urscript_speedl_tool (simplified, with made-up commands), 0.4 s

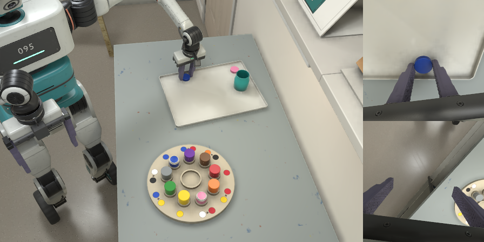R -352 809 539, 0 100 0, 79 0 62, 128. L 26 1101 1157, -9 98 19, -90 0 -44, 38. Camera 1123, 0 78 63, 100 -1 0

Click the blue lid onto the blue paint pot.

right: speedl(in_tool([0.000, 0.000, 0.000, 0.00, 0.00, 0.00]), a=5)
right: rq_move(0)
left: speedl(in_tool([-0.005, 0.001, -0.032, 0.00, 0.00, 0.00]), a=5)
left: rq_move(191)
